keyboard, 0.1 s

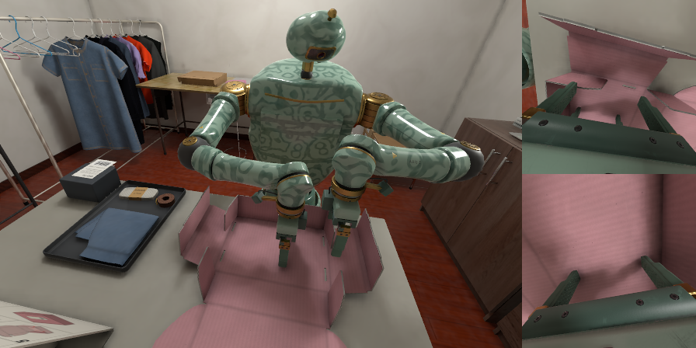R 85 501 433, 1 100 0, 18 0 98, 110. L 196 422 406, 1 100 1, -18 1 -98, 110. Base. Camera 1266, 2 54 84, 100 -4 0

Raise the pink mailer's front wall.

L> a1 f3 s1 x1
